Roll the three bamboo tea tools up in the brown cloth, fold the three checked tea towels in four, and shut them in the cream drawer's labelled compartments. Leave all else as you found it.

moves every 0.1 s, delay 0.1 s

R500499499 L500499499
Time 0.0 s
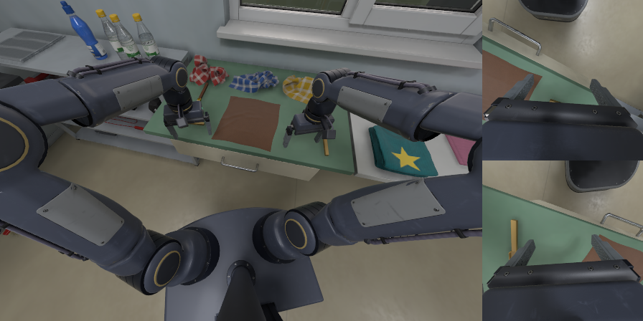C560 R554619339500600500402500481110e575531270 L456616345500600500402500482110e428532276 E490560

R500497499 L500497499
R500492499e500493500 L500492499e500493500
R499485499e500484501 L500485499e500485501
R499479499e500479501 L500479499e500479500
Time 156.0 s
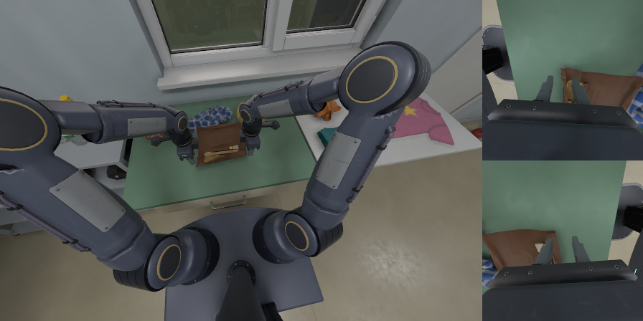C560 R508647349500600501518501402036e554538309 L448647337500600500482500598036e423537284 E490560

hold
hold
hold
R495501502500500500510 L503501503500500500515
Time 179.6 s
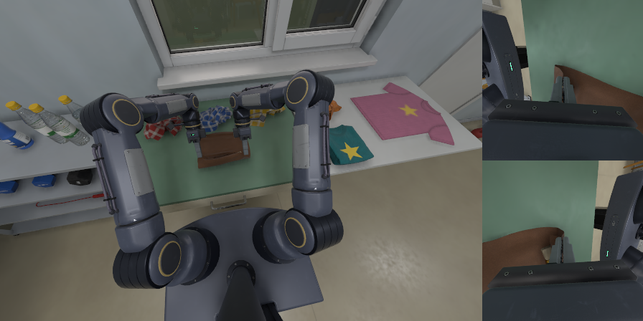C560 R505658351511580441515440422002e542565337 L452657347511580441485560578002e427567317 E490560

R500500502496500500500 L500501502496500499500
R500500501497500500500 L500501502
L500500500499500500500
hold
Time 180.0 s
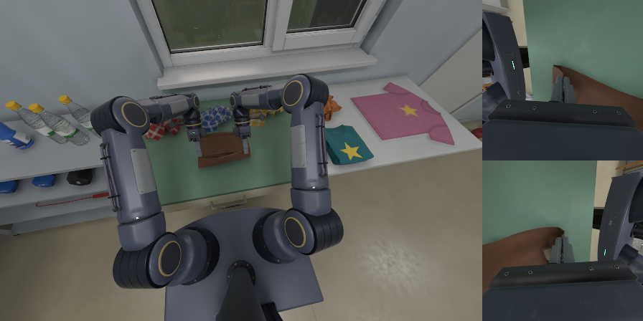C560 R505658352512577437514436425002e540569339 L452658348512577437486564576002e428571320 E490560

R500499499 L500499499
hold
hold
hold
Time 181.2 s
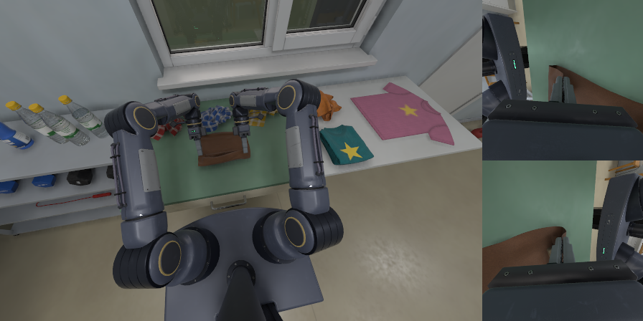C560 R504659354513572432514431429002e538574342 L452660351513573432487569571002e429578323 E490560

R500500500500500500506 L499500500499500500506
hold
hold
hold
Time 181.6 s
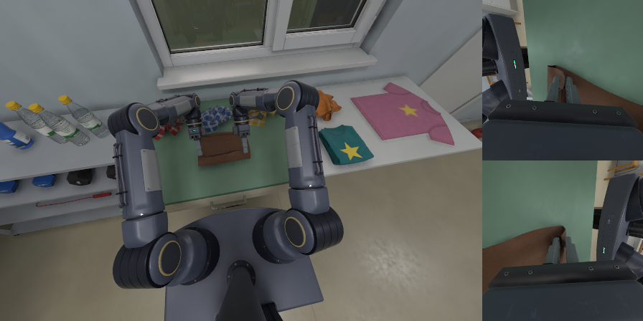C560 R504660355513572432513431429006e538575342 L452660351513572432487570571008e430579324 E490560

hold
R500500499500500500512 L500500499500500500513
hold
R500499499
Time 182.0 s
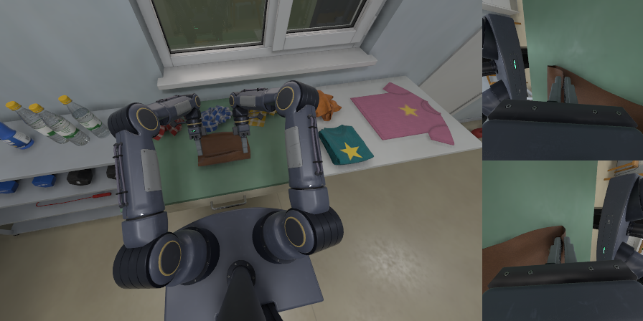C560 R504660355513572432513431429006e538575342 L452660351513572431487570570008e430579324 E490560

hold
hold
hold
R500500499500500500508 L501499499500500500508
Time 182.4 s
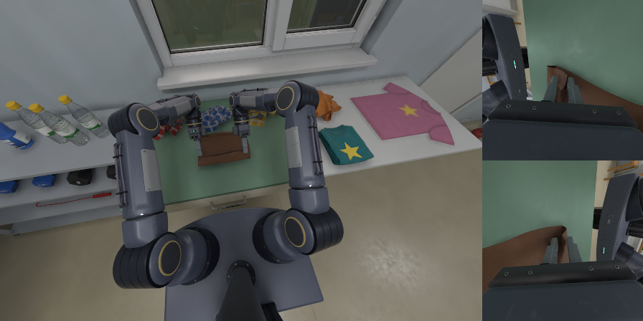C560 R504660355513572432513431429018e538575342 L452660351513572431487570570018e430579324 E490560

hold
R500499499 L500499500
R500497500 L500497500501500500500
R500496502502500500500 L500496501502500500500
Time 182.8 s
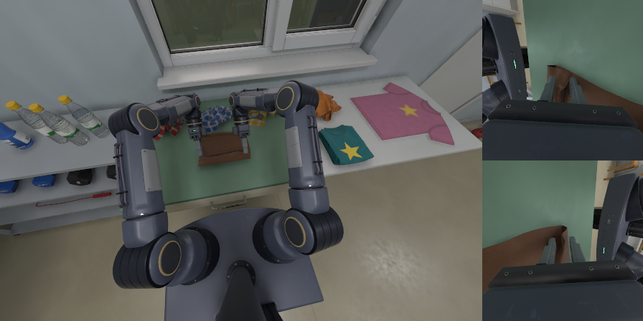C560 R504660355513572432513431429026e538575343 L452660351513572431487570570026e430580324 E490560

R500493504503500500500 L499493503503500500500
R499491506504500501500 L499491505504500501500
R498490507505500501500 L499489506506500501500
R498491508506500501504 L499489507506500501504
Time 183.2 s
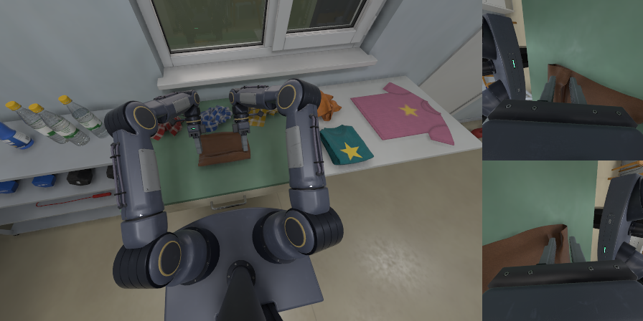C560 R504657357512575435514434426026e538573342 L451657353512575435486566574026e430577323 E490560

R499492508506500501500 L498491508506500501500
R499494510506500501508 L498494509506500501508
R498496511507500501500 L498496509507500501500
R498497511508500502500 L498497510508500502500
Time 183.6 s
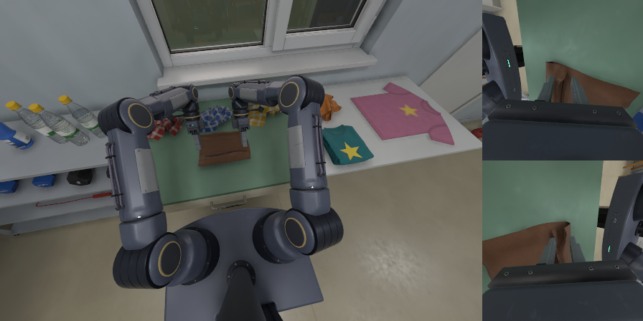C560 R503654362511581442515441420026e538570340 L451654357511581442485559580034e430573321 E490560

R498498512510500502500 L498498510509500502500
R498498515511500502500 L498498513511500502500
R497499517512500502500 L498498515512500502500
R497498518513500502500 L498498515513500502500
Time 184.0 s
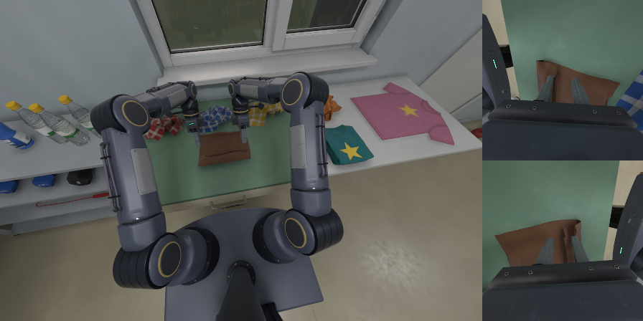C560 R502653368508589455516454413034e539567338 L450653363508589455484546587034e430569319 E490560

R497498519513500502500 L497498516514500502500
R497498520514500503500 L497498516514500503500
R497499520514500503500 L498499517514500503500
R498499518513500502500 L498499516513500502500
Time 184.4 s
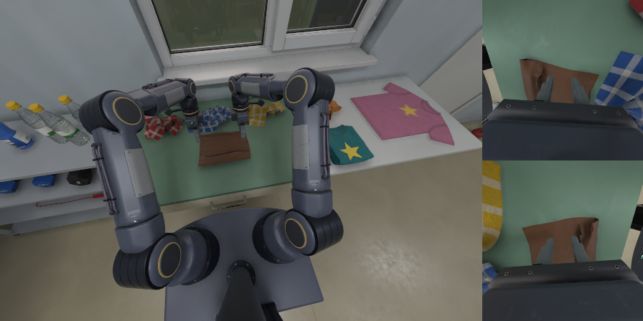C560 R500653377505596474518473405034e540563336 L448653370505596473482527595034e429564316 E490560

R497499517512500502500 L497499515512500502500
R497499516511500502500 L497499513511500502500
R498499514510500502500 L498498512510500502500
R498498512509500502500 L498498510509500502500
